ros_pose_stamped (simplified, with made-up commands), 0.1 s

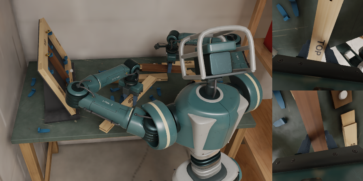R 550 -199 76, 0 0 -100, 86 -52 0, 41. L 373 148 114, 0 1 -100, -87 -49 0, 42. Base. Camera -557 660 1149, 64 -37 -67, -47 -88 4
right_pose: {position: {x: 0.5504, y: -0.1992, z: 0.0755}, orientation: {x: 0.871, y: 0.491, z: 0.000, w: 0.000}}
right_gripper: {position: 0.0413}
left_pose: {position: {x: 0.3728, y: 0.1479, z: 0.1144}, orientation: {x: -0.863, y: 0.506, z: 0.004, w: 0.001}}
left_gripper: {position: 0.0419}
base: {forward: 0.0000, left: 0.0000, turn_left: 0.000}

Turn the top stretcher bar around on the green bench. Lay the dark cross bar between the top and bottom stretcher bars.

right_pose: {position: {x: 0.5504, y: -0.1991, z: 0.0759}, orientation: {x: 0.871, y: 0.491, z: 0.001, w: 0.000}}
right_gripper: {position: 0.0318}
left_pose: {position: {x: 0.3711, y: 0.1229, z: 0.1071}, orientation: {x: -0.783, y: 0.623, z: 0.005, w: 0.000}}
left_gripper: {position: 0.0319}
base: {forward: 0.0000, left: 0.0001, turn_left: 0.000}
